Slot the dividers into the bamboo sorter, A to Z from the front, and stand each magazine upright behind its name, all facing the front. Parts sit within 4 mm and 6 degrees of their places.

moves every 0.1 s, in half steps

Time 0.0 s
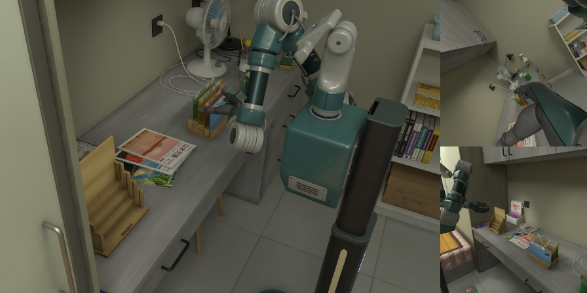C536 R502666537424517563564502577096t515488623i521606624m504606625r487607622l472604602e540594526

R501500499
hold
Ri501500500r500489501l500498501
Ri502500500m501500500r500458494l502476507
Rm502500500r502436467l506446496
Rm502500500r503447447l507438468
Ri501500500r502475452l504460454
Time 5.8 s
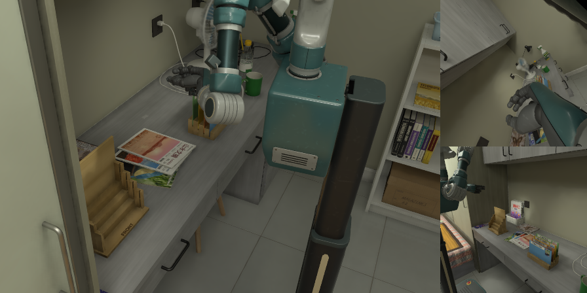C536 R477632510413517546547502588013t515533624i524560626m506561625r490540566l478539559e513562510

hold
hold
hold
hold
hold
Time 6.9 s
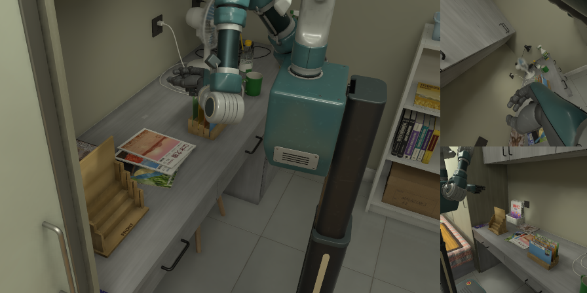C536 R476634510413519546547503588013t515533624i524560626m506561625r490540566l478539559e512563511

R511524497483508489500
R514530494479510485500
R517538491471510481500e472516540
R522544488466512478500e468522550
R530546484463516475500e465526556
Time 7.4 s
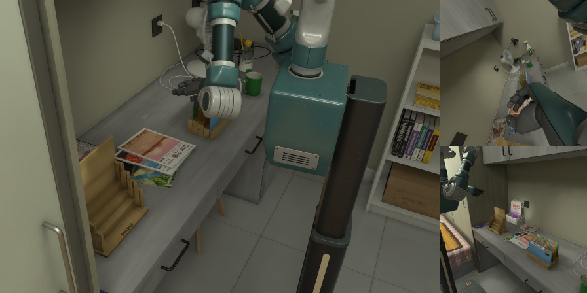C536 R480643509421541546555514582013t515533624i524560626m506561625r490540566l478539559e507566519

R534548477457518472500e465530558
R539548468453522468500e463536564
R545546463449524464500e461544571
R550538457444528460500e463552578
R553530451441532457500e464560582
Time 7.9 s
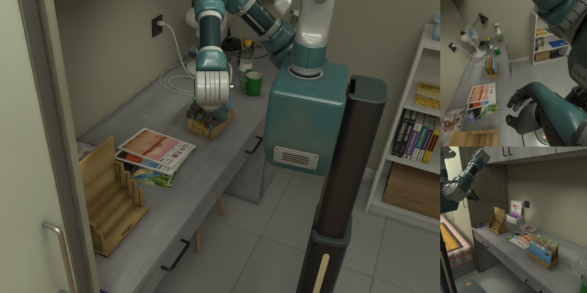C536 R491656501446577534575526561013t515533624i524560626m506561625r490540566l478539559e498575535

R554518444439536454500e467572585
R553502437437540450500e471582589
R546484433434542447500e477590592
R537464433431546444500e486598595
R523444436430548443500e494606592
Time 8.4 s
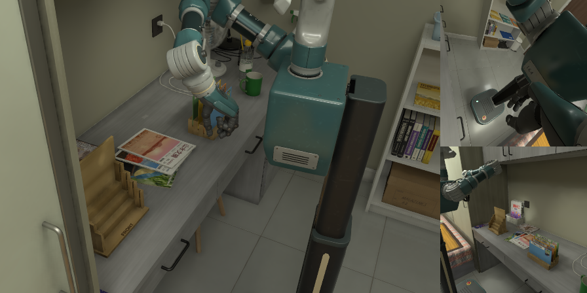C536 R504657484491599494598510518013t515533624i524560626m506561625r490540566l478539559e492595557

R508426443430550440500e505610592
R487412453427552440500e515618588
R463400469424556443500e529622587
R438392489423558444500e542620583
R417388514422560449500
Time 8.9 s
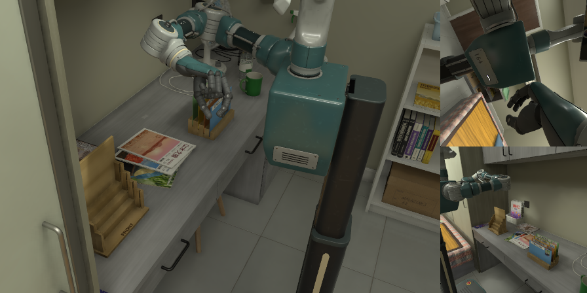C536 R500633472519571432590460482013t515533624i524560626m506561625r490540566l478539559e496623578

R396394541423564453500e566616570
R376406572426570456500e579610566
R364422605432574458500e588602558
R360442635439578460500e601592554
R363466660446580458500
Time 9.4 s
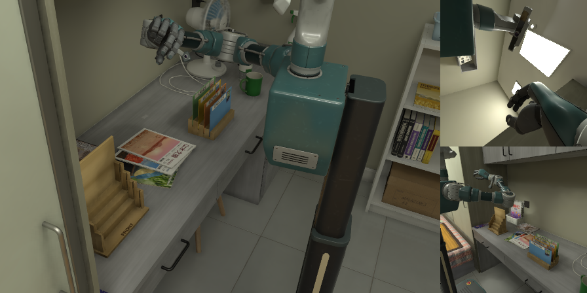C536 R468609492482516403552418476013t515533624i524560626m506561625r490540566l478539559e516648594

R371494681453580457500
R384518699458580457500
R404538710467578457500
R426554716474576455500
R450564714480572455500
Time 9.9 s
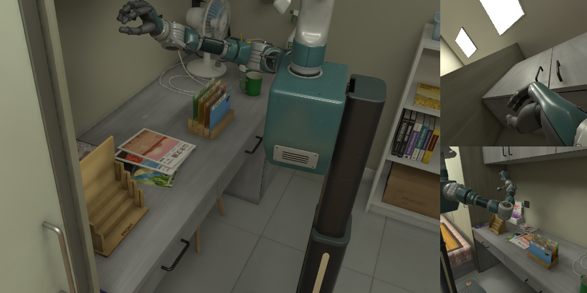C536 R438614543427506432504401488013t515533624i524560626m506561625r490540566l478539559e544659603

R473572708485570455500
R492574697488564455500
R509572682491558455500
R522566664495554456500
R531560648499548455500
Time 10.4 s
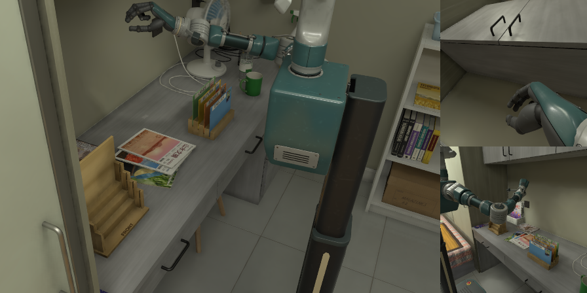C536 R436633594409534476464407507013t515533624i524560626m506561625r490540566l478539559e568654607

R540554628501542456500
R542544611502536458500e550434506
R542538591502532460500e538440504
R541532576502528460500e531438502
R538526562502524463500e524438501
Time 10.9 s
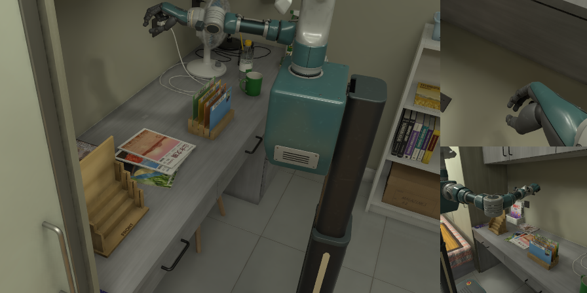C536 R446645623424565503437425521013t515533624i524560626m506561625r490540566l478539559e579639608

R533518546504518467500e513442498
R529514534502514469500e507444501
R524512524502512472500e501446499
R520508517503510475500e494450500
R516510510503508477500e496456499
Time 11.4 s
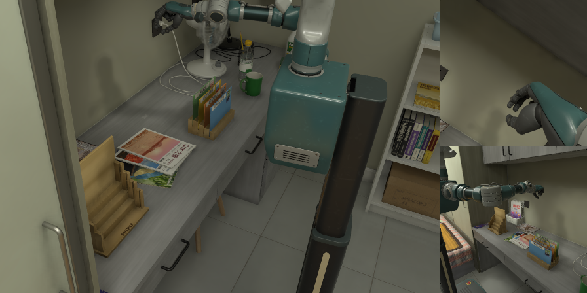C536 R453650633444582513423443528013t515533624i524560626m506561625r490540566l478539559e581627608

R513508504501506479500e493464499
R508504500501504482500e493470499
R508504497500502486500
R507504496501502490500
R504502496501502493500
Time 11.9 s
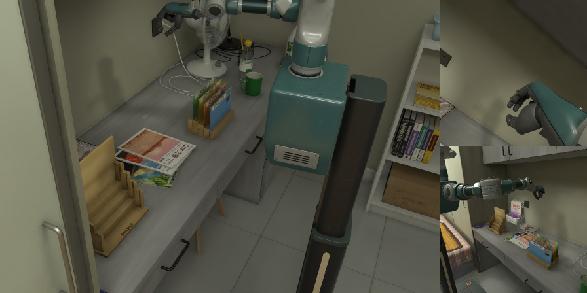C536 R456652634457589515417454531013t515533624i524560626m506561625r490540566l478539559e579620608

hold
R501498496500500497500
hold
hold
hold
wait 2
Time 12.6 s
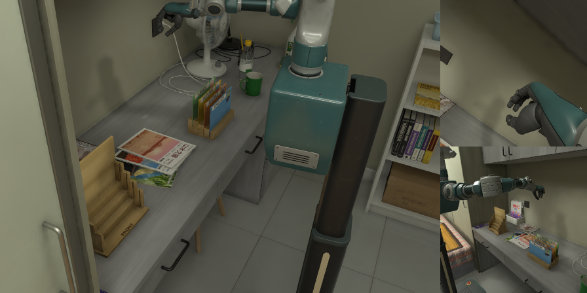C536 R456652634459590515416456531013t515533624i524560626m506561625r490540566l478539559e579617608

hold
R501498493
hold
hold
hold
R517516505
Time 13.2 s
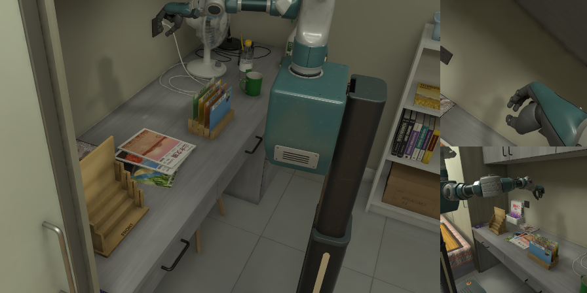C536 R456652634459590516416456531013t515533624i524560626m506561625r490540566l478539559e579617608

R530538515500502500500
R543562522e520692491
R548572528500502503500e519670474
R563584536501504501500e532622464
R568590539501504501500e541598458
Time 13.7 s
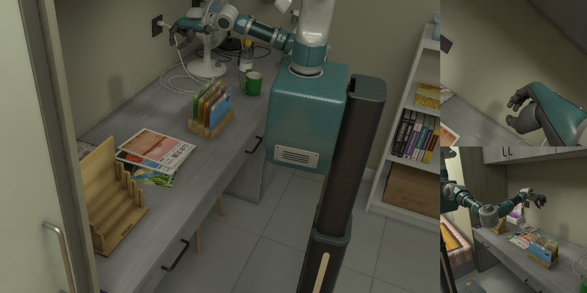C536 R468669641458589516417455532013t515533624i524560626m506561625r490540566l478539559e585654604

R574600542501506501500e543580456
R575604543
R574604544501504501500
R574602544501504501500
R573602543501506501500
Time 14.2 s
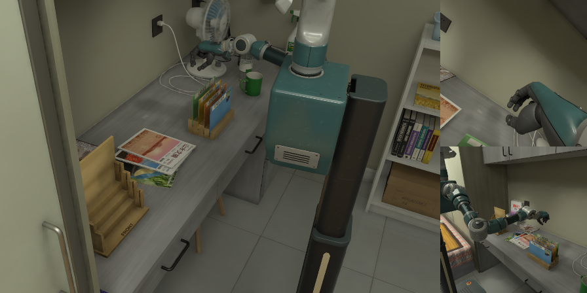C536 R486696653457589518419454535013t515533624i524560626m506561625r490540566l478539559e595670593

R571600542
R563590536501504501500
R548568528
R530542515
R514516505
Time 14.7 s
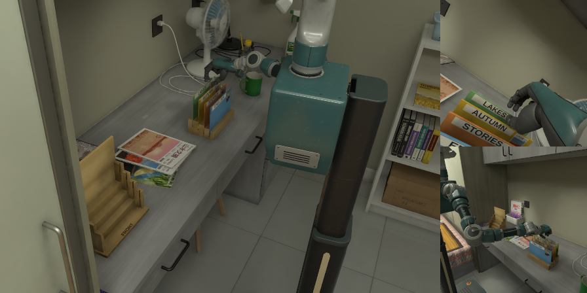C536 R498714661457588519420453537013t515533624i524560626m506561625r490540566l478539559e597680585

hold
R500498497
hold
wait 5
R499496499
hold
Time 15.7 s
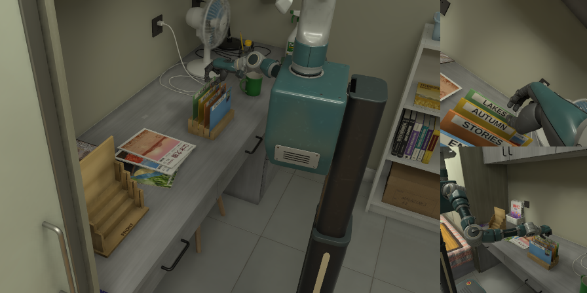C536 R498714661457588519420453536013t515533624i524560626m506561625r490540566l478539559e596680585

hold
hold
R504514493501500499500
R504530490
R504538490501498499500
R503534494t500503500i500496500m500498500
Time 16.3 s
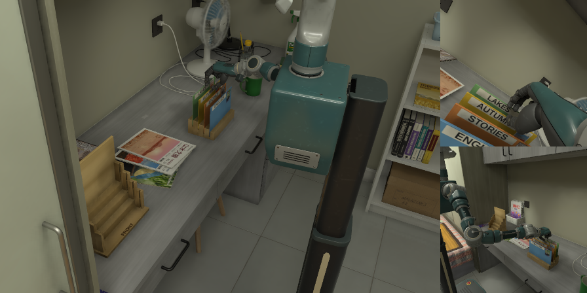C536 R498718660457588519419453536013t515533624i524560626m506561625r490540566l478539559e595682584

R501532496501500499500t500505500i500494500m500496500
R501528496t500505500i500494500m500495500
R500516497t500505500i500493499m500495500
Rt500504500m500495500
Rt500499500i499498499m500495500
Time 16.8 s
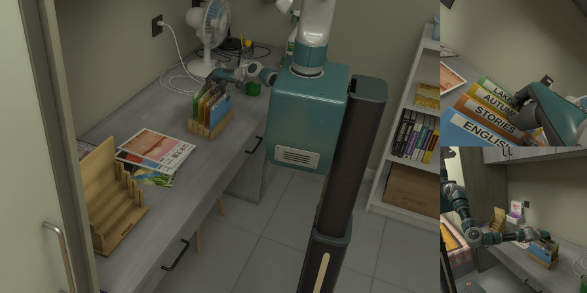C536 R499724660458588520419453535002t515538625i525554626m506555625r490540566l478539559e594685582

Rt501502499i499497499m500500499
Rt501507497i498495498m500499498r500500499l501500499
R500500497499500499500t501512496i498493498m500497497r500500497l501500497
R500494497499500496500t501510497e503484514
R499486499496500490500t501508498r500500497
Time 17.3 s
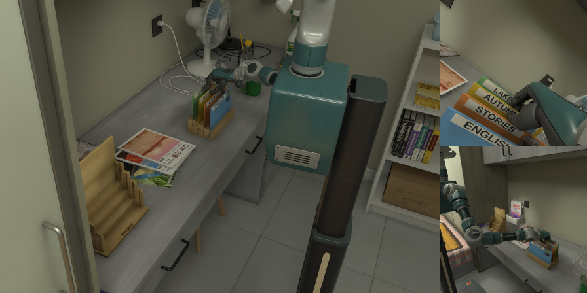C536 R499724660460590519418456536000t514539624i524554626m506555625r490540563l479539557e594684583

R496478499494498486500t501507498i499494498r500500497l501501498
R494466497490498482500i499495498m500497499l501501498
R494454497488498478500r500500497l501501498
R493436499488500475500r500500497l500500498
R494420497490500476500l500500498
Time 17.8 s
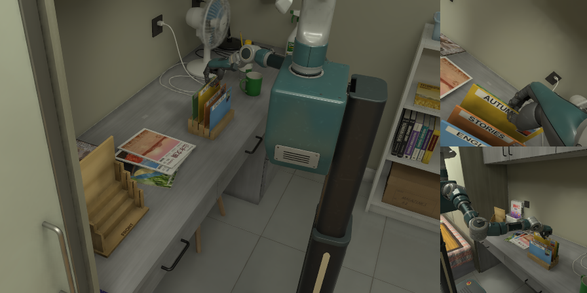C536 R498714660477597510411475539000t514539624i524553626m507554625r490540559l479540554e595669594

R496404496491500480500
R497388492493498487500i499497499r500501499l500501499
R496382482m499498499l500501499
R490386465
R484404442501500501500r500502499
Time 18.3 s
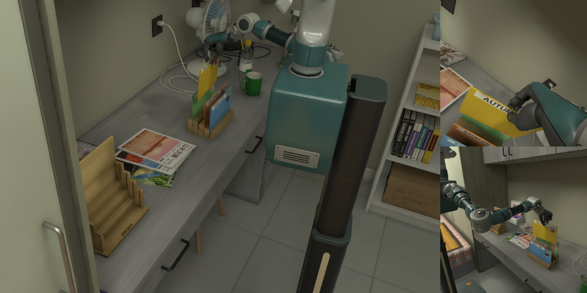C536 R496687656484599507410483539000t514539624i524553625m506554625r490541558l478541552e595657599

R476426424501500504500
R471454404504500507500e515510490
R463480386503500508500e518512487
R460500372503500508500e514518486
R457512369503500508500
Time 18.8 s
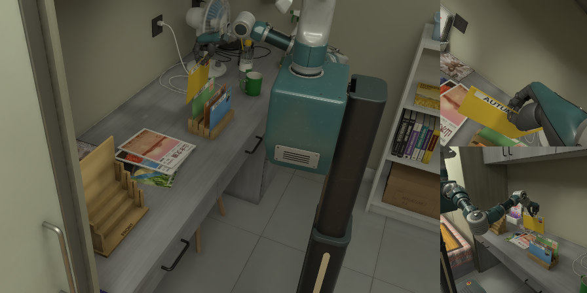C536 R488680629478597510411476539000t514539624i524553625m506554625r490542557l478541552e598659597

R456518368503500508500
R456520368
R455518366500500503500
R453514365e452464535
R459508379497500500500e445444542
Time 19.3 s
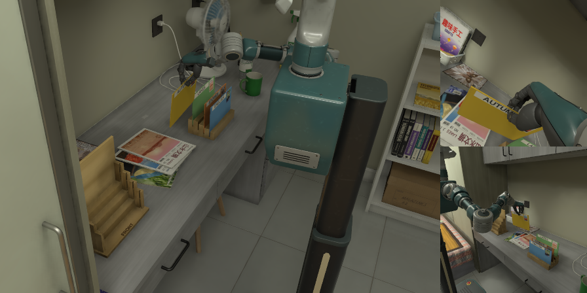C536 R476684597475596512412472539000t514539624i524553625m506554625r490542557l478541552e592658600

R471506407e448440536
R478504431497500497500e454478522
R482504438e451524505
R479504435497500497500
R474504415496500496500
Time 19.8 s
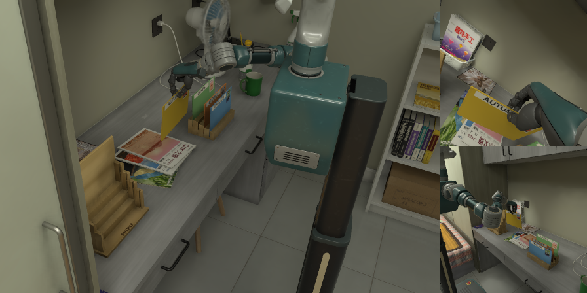C536 R471685580477597510412475540000t514539624i524553625m506554625r490542557l478541552e578657604

R465504396496500493500
R458504377497500492500
R455504369497500492500
R453506368497500492500
R452508369496500493500
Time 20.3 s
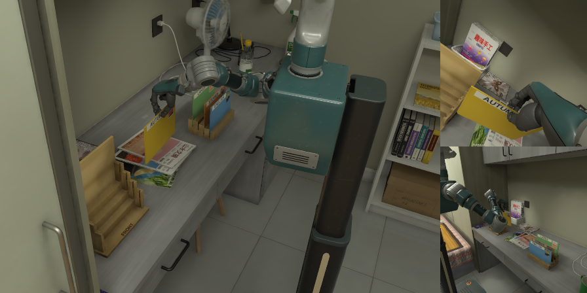C536 R460687549483598507411482541000t514539624i524553625m506554625r490542557l478541552e545682590

R449512369
R448516371499498496500
R445520373
R445522376
R446522383e430506412
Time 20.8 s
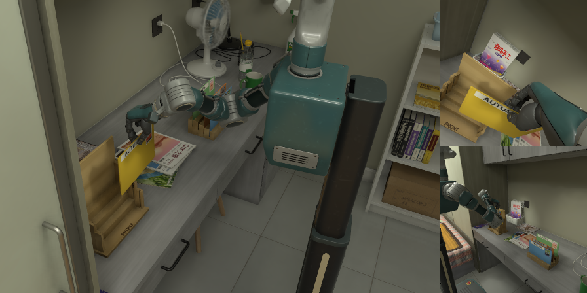C536 R446692517486599507410484540000t514539624i524553625m506554625r490542557l478541552e518690566

R451520393e441500420
R459516413e455498431
R468514430e468498444
R478510451
R487506468t500507498
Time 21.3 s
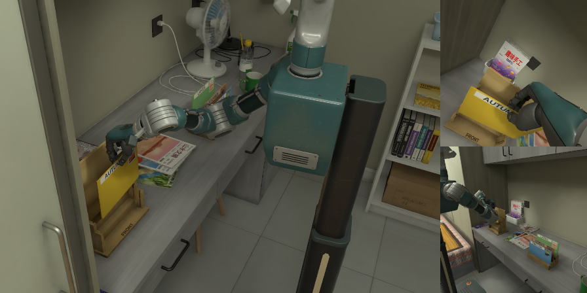C536 R437696499485599507410484540000t514539624i524553625m506554625r490542557l478541552e507690549

R497502483
hold
R501498499
hold
hold
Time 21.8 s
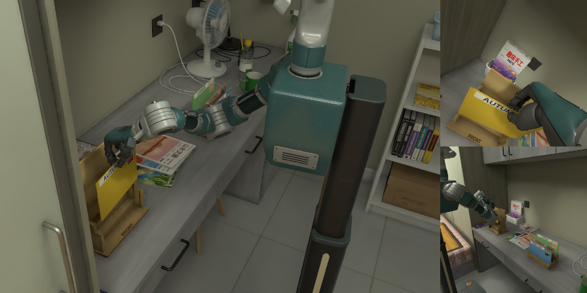C536 R437696498485599506410484540000t514539624i524553625m506554625r490542557l478541552e506690548

hold
hold
hold
hold
R503500497500502500500
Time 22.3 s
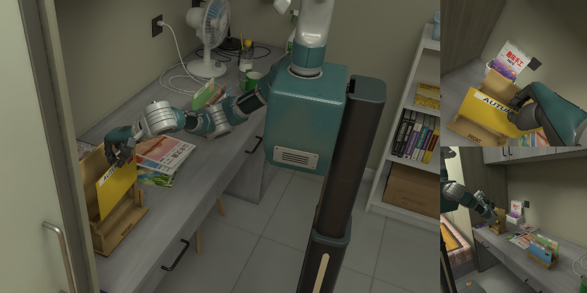C536 R437696498485599506410484540000t514539624i524553625m506554625r490542557l478541552e506690548

R503502497
hold
hold
hold
R500514500500502500500
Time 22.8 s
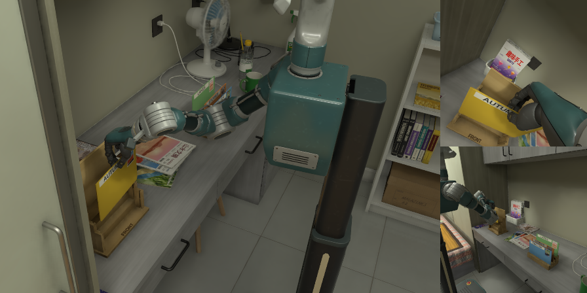C536 R437696498485599506410484541000t514539624i524553625m506554625r490542557l478541552e506690548

R501528501500504500500
R503538503500506500500
R501536504499506501500
R501536504499506501500
R501534504499506501500
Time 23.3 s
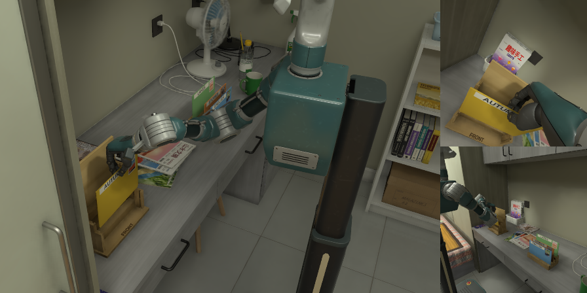C536 R437706500485599506412484546000t514539624i524553625m506554625r490542557l478541552e510694548

R501522501
R501510499500502500500
hold
hold
hold
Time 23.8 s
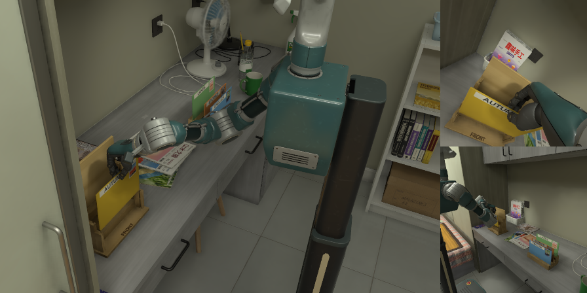C536 R437708500485599506413484547000t514539624i524553625m506554625r490542557l478541552e512695548

hold
hold
R501502499501502499500
R500506497
R500512497
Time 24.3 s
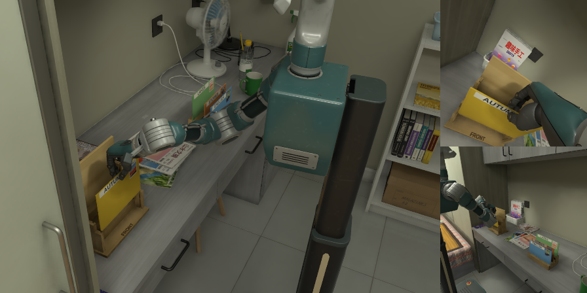C536 R437709500486599507413484548000t514539624i524553625m506554625r490542557l478541552e512695547

R501514499e501500504
R501510499e500498506
hold
R501506499
hold
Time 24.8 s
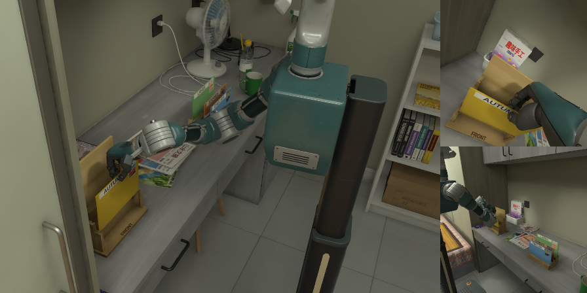C536 R437710500486599507413484548000t513540624i524553626m506555625r490542557l478541552e512695548

hold
hold
hold
R503494497499500501500
R501490499
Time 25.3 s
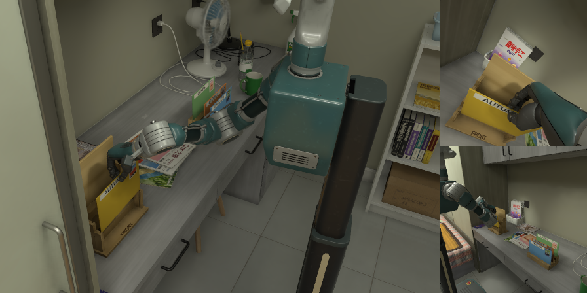C536 R437710500485599506414484548000t513540624i524553626m506555625r490542557l478541552e512695548

R501488499496502501500
R501488499496502501500
R503488497496500501500
R503490497497500503500
R503494497
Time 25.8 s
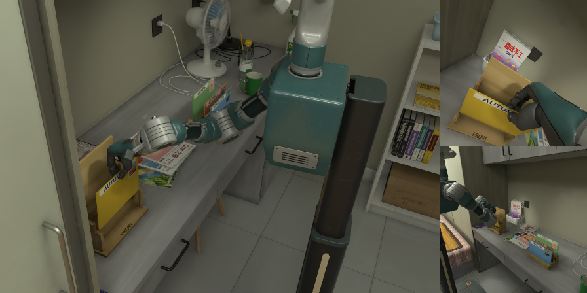C536 R437708500484599503414485549000t514540624i524553626m506555625r490542557l478541552e512695548

hold
R501498499
hold
hold
hold
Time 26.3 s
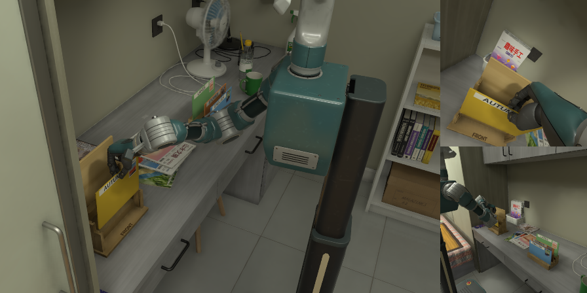C536 R437708500484599503414485549000t513540624i524553626m506555625r490542557l478541552e512695548

hold
R503504497501500499500
R503512494503500497500
R503518494
R501518496
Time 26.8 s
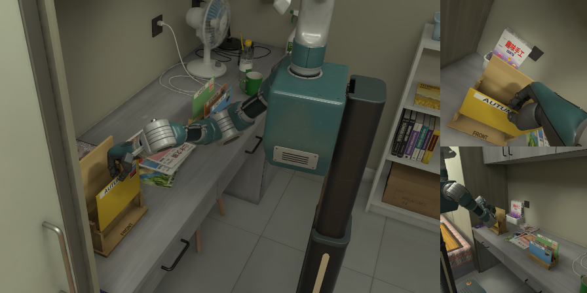C536 R437710500485599504414485549000t514540624i524553626m506555625r490542557l478541552e512695548

hold
R503504500t502507498i500497499
hold
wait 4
R503498497
R503494497
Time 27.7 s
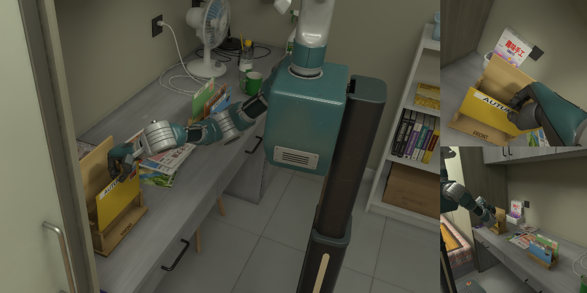C536 R437711500485599504414485549000t514540624i524553626m506555625r490542557l478541552e513696548

hold
R501494499
hold
R501498496501500499500
R501504496
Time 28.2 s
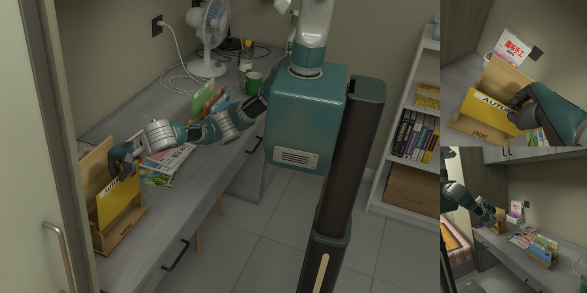C536 R437710500486599504414485549000t514540624i524553626m506555625r490542557l478541552e513695548

R500510497
R501508499
hold
hold
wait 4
R503496497500500500500
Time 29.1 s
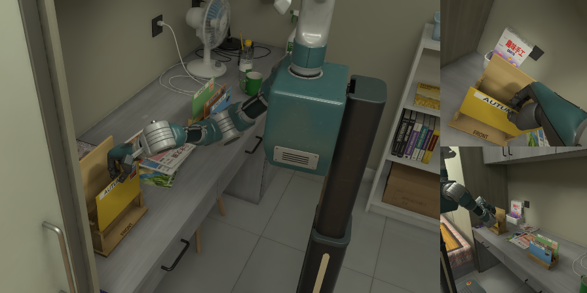C536 R437711499486599505414485549000t514540624i524553626m506555625r490542557l478541552e513696547

R503488497
hold
R501492499
hold
R501500499
